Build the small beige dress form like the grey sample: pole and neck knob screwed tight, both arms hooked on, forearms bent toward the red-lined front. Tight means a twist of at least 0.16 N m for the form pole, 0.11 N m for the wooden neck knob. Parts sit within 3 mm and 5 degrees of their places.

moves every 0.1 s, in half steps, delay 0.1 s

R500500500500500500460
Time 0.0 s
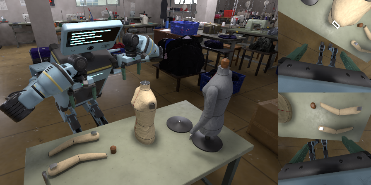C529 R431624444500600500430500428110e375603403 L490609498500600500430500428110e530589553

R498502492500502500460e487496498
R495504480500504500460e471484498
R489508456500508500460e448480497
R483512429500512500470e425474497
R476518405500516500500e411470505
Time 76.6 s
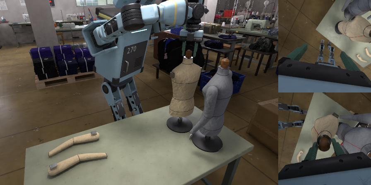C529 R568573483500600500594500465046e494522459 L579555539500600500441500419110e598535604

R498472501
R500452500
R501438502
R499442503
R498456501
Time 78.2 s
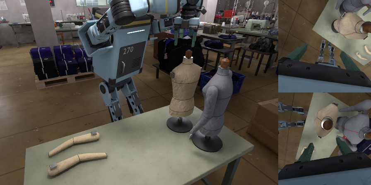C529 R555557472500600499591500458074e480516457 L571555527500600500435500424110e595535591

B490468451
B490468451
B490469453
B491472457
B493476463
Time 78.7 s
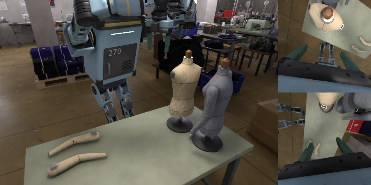C529 R519557449500600500581500442074e443516449 L545555500500600500422500437110e581535558

B494481471
B496488481
B499495492
hold
hold
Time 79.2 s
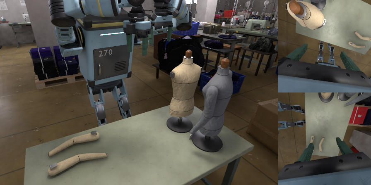C529 R499557440500600500575500434074e424516447 L529555488501600500417500445110e571535543

R502500499
hold
hold
hold
hold
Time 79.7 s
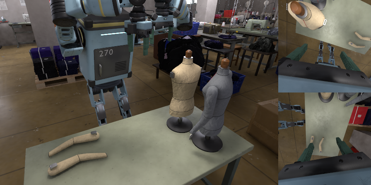C529 R500557440500600500575500434074e424516447 L530555488500600500417500445110e571535543

R493510499500492500493
R479524500500482500500
R461546499500468500500
R444566499500454500500
R434584501500442500500
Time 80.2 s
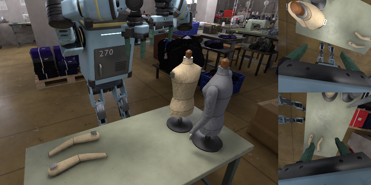C529 R496563440500600499584500446067e419518443 L530555488500600500417500445110e571535543

R425594501500434500500
R420596501501432502500
R420596501501432502500
R422596500500432500500
R422598500500432500500e426550491
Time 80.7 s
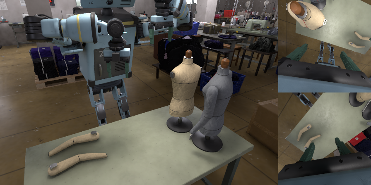C529 R475588440500600500600500504067e398533435 L530555488500600500417500445110e571535543

R420598501501432502500e427546498
R422596500500432500500e426546503
R422596500500432500500
R420598501500432500500
R422596500500432500500
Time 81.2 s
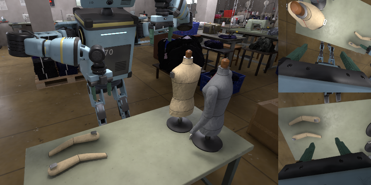C529 R453615440500600500576500565067e377547434 L530555488500600499417500445110e571535543

R422596500500430500500
R420596501500430500500
R420598501500432500500e445528524
R422598500500432500500
R424596499500434500500
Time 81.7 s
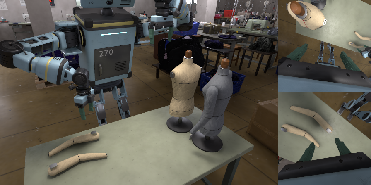C529 R431643441500600500520500598067e359558440 L530555488500600500417500445110e571535543

R435594498500444500500
R450588501500456500500
R468570500500472500500
R484548500500486500500
R495524498498494501500
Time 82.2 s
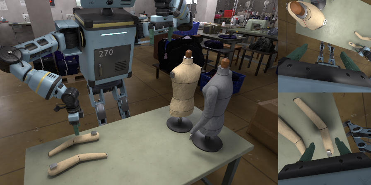C529 R415667441500600501473499596067e354565444 L530555488500600500417500445110e571535543

Re498508504
R500500500
hold
hold
hold
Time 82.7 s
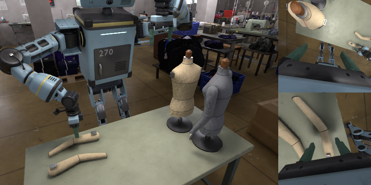C529 R415670441500600500470500596067e354567444 L530555488500600500417500445110e571535543

R501508502
R501518502
R501536502
R501550502
R499556503499500498500
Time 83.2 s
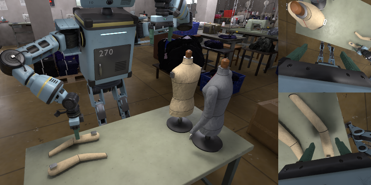C529 R415675441500600500470500596067e356570444 L530555488500600500417500445110e571535543

R501552502499500498478
R500538500
R500520500
R500508500
hold
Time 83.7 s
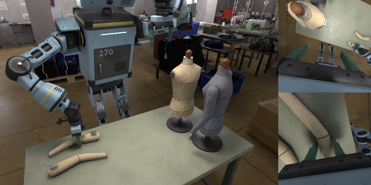C529 R415686441500600500470500596045e360576443 L530555488500600500417500445110e571535543

hold
R500500500500500500460
R500500500500500500460
R500500500500500500490
R500500500500500500490
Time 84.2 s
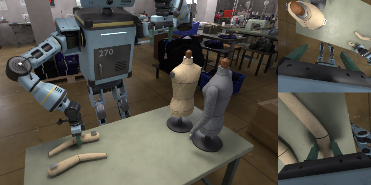C529 R415687441500600500470500596038e361576443 L530555488500600500417500445110e571535543

R500500500500500500490
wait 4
R500486500 L491506496498492505465e501492506
R503470501502500499500 L478516490497480511500e502484512
R514446504502500492500e477468504 L457530481493462520500e503486514
R527424510505500484500e465460508 L438544471492444530500e507506508
R548410516508498473500 L423552465495432540500
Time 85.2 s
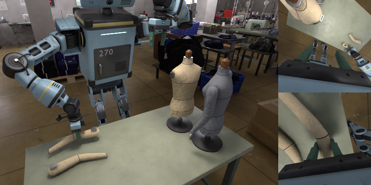C529 R417678442505600501470501596038e358572443 L523560485489599495431489428075e572532545

R570404522512498461500 L413560460500424548500e509560488
R586402527514500451500 L409560457506422554500
R595404529516500447500 L407562458510424559500
R597402530517498444500 L410558459515428558500
R596402531514498444500 L418552461520436555500
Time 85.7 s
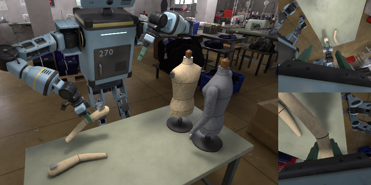C529 R438651449544589513470501595038e347564448 L499577474454586479504478403075e573546542

R593400530513500446500 L432542469518452547500
R588400530514500451500 L451530479514466536500
R581404530511500459500e515494489 L473516488508480523500
R569414525508500470500e521490484 L488508495503492510500
R550434520505500484500
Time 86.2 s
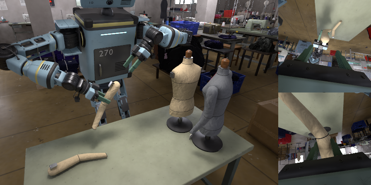C529 R462624457577559522471503596038e347563448 L486585467436571470542499409075e572559539

R531456515
R516474507 L500498500500500500500
R505492502
R501500502
hold
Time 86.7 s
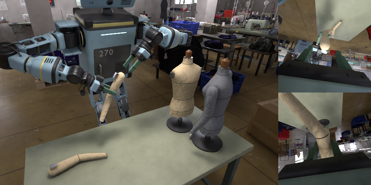C529 R468616459580556522471503596038e350561445 L486585467436571470542499409075e572560539

hold
hold
L496506498
L487514494
L477526488
L468536484
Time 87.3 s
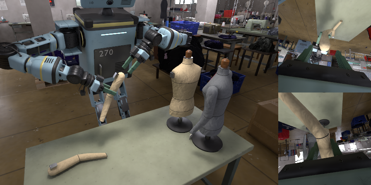C529 R468616460580556522471503596038e351561445 L484587466436571470542499409075e571560538

L461544481502502499500
L460544481e473512469
L468536484
R500500500 L478524490
L488514495
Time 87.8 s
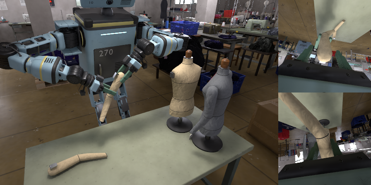C529 R468616460580556522471503596038e351561445 L474598461436571471541500409075e565564531

L497504499
hold
L501500502500500500479
L500500500
hold
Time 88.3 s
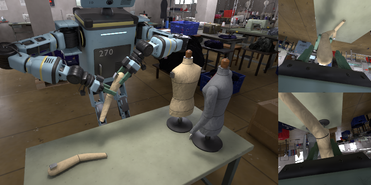C529 R468616460580556523471503596038e351561445 L473599461436571471541500409065e564565530

hold
L500500500500500500460
L500500500500500500460
L498500501500500500490
L498500501500500500490
L500500500500500500490
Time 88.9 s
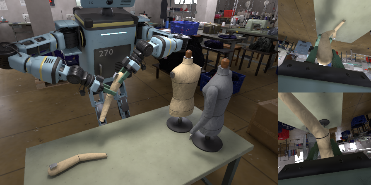C529 R468616460580556523471503596038e351561445 L473599461436571471542500409043e564565530

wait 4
R500500500500500500515
hold
hold
hold
R495496498500500500515
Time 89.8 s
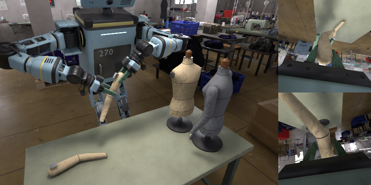C529 R468616460580556523471503596053e351561445 L473599461436571471542500409043e564565530

R484488495
R466482489 L500500500500498500500
R447476479498498504500 L500500500503496501500
R435486466494496510500 L510498501512488500500
R431510452489494518500 L523494503523476501500
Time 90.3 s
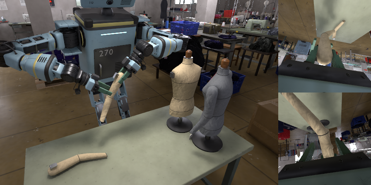C529 R461612457579557522470504595068e343559451 L473599461437571471543501410043e564565530

R434542436484492525500 L538494502539460501500
R440572426480490534500 L552492503553442500500
R443588420479488540500 L562488504558428497500
R445592419477488541500 L565488505560420496500
R445592419477488541500e540504466 L566488506557416495500e502440503
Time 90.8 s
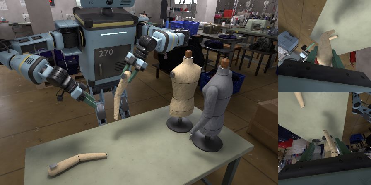C529 R443625439560578518461509591068e340559453 L485597462449583475577531444043e566556531

R444594417480486541500 L566486506553414493500
R444590414481484543500 L566486506547410490500
R443590415482484545500 L567486505543408487500
R447588422483486539500 L566486506539408487500
R453590433486486536500 L566486506533406486500
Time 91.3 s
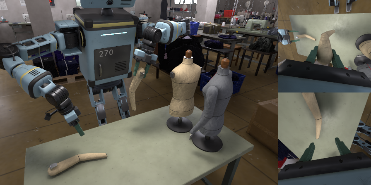C529 R428650416523597508445507583068e353562444 L503594464472595486588531536043e565541532

R463582447489490529500 L566484506529404481500e486450503
R478568464492494518500 L567484505525402479500e482450501
R489546481496496509500 L566484506518402476500e482454501
R495528496 L567486508513402474500e484462500
R501508497498500501500 L565486509509408474500e485466502
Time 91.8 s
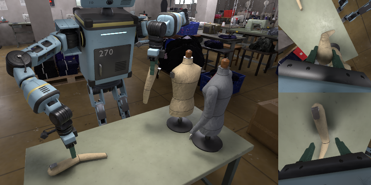C529 R419670404500600501437499577068e367569438 L522590466498600498523502597043e562528532

L563496510505420476500e488472502
L554506511501440481500e495484503
L540512510499462487500e503498505
L525510507498480492500
L512508505501492497500
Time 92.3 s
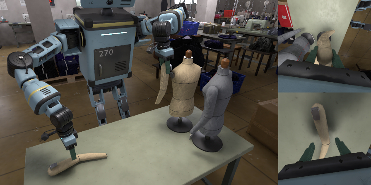C529 R419671403500600500437500577068e367570438 L537589468516598506458501591043e560523534

hold
hold
L499500498
hold
L500500500
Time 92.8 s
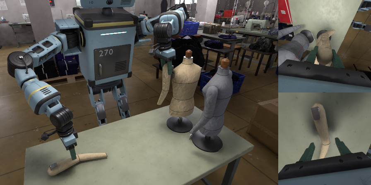C529 R419671404500600500437500577068e367570438 L539590469517598507455501589043e560523534

hold
L503502501
L504504500
L505508502
L505510502
L503510501
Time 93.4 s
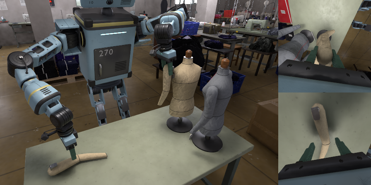C529 R419671403500600500437500577068e367570438 L540592469517598507455501589043e561524534

L500510500
L500510500
L500510500
L500510500
L500512500
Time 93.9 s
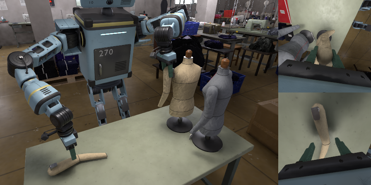C529 R419671403500600500437500577068e367570438 L540595469517598507455501589043e561525534

L500512500
L500510500
L500510500
L500512500
L500512500
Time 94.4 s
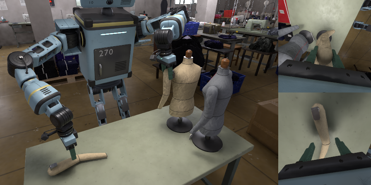C529 R419671403500600500437500577068e367570438 L540598469517598507455501589043e561527533

L500510500
L500508500
L500508500
L500500500
L503500501
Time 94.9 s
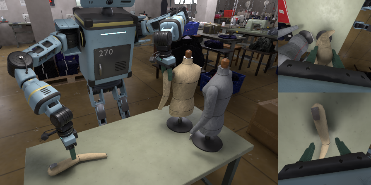C529 R419671404500600500437500577068e367570438 L540599469518598508455501589043e561528532

hold
hold
hold
hold
R500508500 L503500501498500501532
R499518498
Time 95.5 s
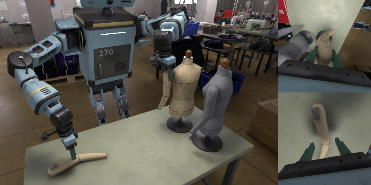C529 R419672403500600500437500577068e367570438 L540599469517598507455501589043e561528533

R499536498 L500500500500500500500
R499550498498500501500
R498556501
R499550498498500501478
R500536500 L500500500
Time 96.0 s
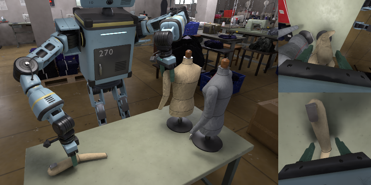C529 R418683403499600500437499577067e372576438 L540599469517598507455501589075e562528533

R500520500
R499508498
hold
hold
R501500502500500500460
R500500500500500500460
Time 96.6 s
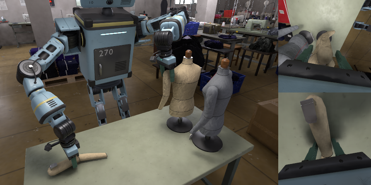C529 R418687403499600500437500577046e374579438 L540599469517598507455501589075e562528533

R500500500500500500461
hold
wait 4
R500486500 L497488499
R501470502502502499500 L495470498
R506450506502514496500 L488446495501504502500
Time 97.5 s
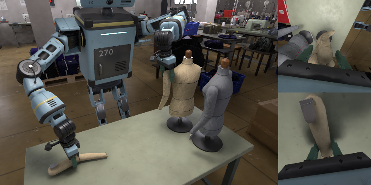C529 R418686403499600500437500577038e374579438 L540598469517598507455501589075e562527533

R512438516505528493500 L481434495500512504500
R523434528510548490500 L472436495499530510500
R533438541517568486500e468470504 L463452496500550516500
R539444549523584484500e472476507 L454476496498572522500
R544450553531592485500e473484509 L449496499493586525500
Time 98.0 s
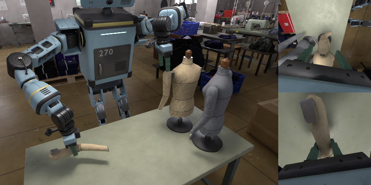C529 R423670409509599506469497595038e365570439 L533583468511599504477499597075e560522534

R547450554537594488500 L444504499489594525500
R546452557541594491500 L444510499486598524500
R545450555543592494500 L444504499480596521500
R545452555546588497500 L444506499474596519500
R544450553553586500500 L444506499469594518500e518540508
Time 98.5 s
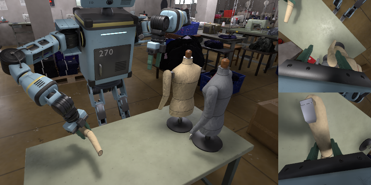C529 R436656425531593522552464578038e358567442 L518583467487599493560514579075e566531536

R545450555557586502500 L444506499463594516500e516542507
R545450555561582507500 L446504498460592514500e515546506
R545450555565578509500 L446504498454590512500e514550504
R544448553566574511500e496490500 L444504499449588508500e511552503
R544446553570572513500e497488502 L444502499444586506500e506552503
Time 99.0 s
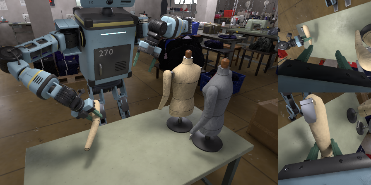C529 R448643440551578536585448492038e355565443 L503585467461590481592538494075e570543538

R543446552572566514500e500494500 L446502498441582506500e505552504
R543448552573560516500 L449502499440576504500
R545442548562548516500 L456502500444564502500
R546434541548534512500 L463500500453550502500
R540440530529520507500 L478502501468530500500
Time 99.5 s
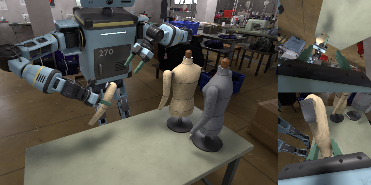C529 R461627454566559546562490422038e355562443 L489585467440575472556514419075e571557538

R532452521513508502500 L488502500484516500500
R519470512504502500500 L496500500494506501500
R508488502 L498500501498502501500
R502496499
R500498500
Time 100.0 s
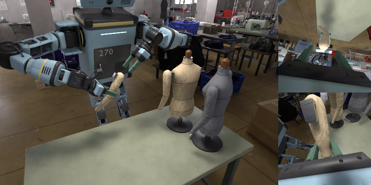C529 R468616459569555548555504416038e358559441 L485585467436571470542500409075e571562539

hold
hold
L494506497
L485512494
L475524489
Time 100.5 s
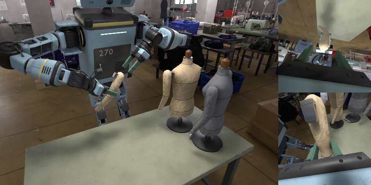C529 R468616459569555548555504416038e358559441 L484586466436571471542501409075e571562538

L466536485
L459544484
L458544482
L467536486
L478524490
